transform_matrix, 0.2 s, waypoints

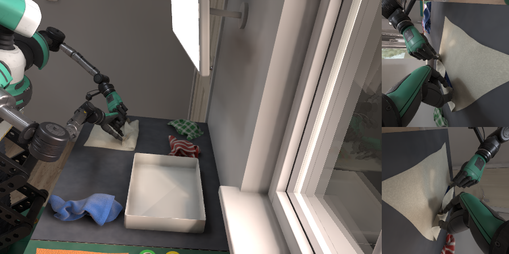R 485 91 37, 70 -2 -72, 4 100 1, 10, tips 15 29 125, 15 64 125, 7 44 74, -10 40 66, -21 40 59. L 486 255 33, 69 2 -73, -4 100 0, 10, tips 15 -29 124, 15 -64 125, 6 -44 72, -10 -40 66, -22 -40 58. Base. Camera 620 -1323 808, 10 89 -44, 99 -5 13
right matrix: -0.716 0.039 0.698 0.485 0.036 0.999 -0.018 0.091 -0.698 0.012 -0.716 0.037; gripper: 0.010; thumb: 0.015 0.029 0.125; index: 0.015 0.064 0.125; middle: 0.007 0.044 0.074; ring: -0.010 0.040 0.066; little: -0.021 0.040 0.059
left matrix: -0.726 -0.037 0.687 0.486 -0.030 0.999 0.022 0.255 -0.687 -0.005 -0.727 0.033; gripper: 0.010; thumb: 0.015 -0.029 0.124; index: 0.015 -0.064 0.125; middle: 0.006 -0.044 0.072; ring: -0.010 -0.040 0.066; little: -0.022 -0.040 0.058
base: 0.000 0.000 0.000

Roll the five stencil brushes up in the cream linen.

right matrix: -0.736 0.047 0.675 0.476 0.041 0.999 -0.024 0.089 -0.676 0.010 -0.737 0.040; gripper: 0.015; thumb: 0.015 0.026 0.125; index: 0.015 0.067 0.126; ring: -0.010 0.040 0.065; little: -0.022 0.039 0.060
left matrix: -0.749 -0.047 0.661 0.478 -0.036 0.999 0.031 0.257 -0.662 -0.001 -0.750 0.037; gripper: 0.015; thumb: 0.015 -0.026 0.124; index: 0.015 -0.068 0.125; middle: 0.006 -0.044 0.074
